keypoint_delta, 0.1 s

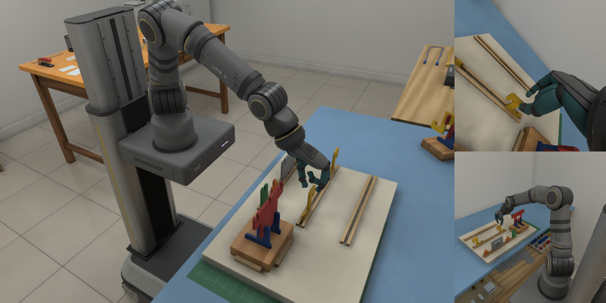R 162 478 552, 0 100 0, 84 0 -54, 8, tips 13 25 104, 13 55 105, 6 36 62. Base. Camera 586, -3 56 83, 100 5 0

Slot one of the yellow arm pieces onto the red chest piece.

R500518500505499498496499504t500504500i500496500m499500500 B500500500
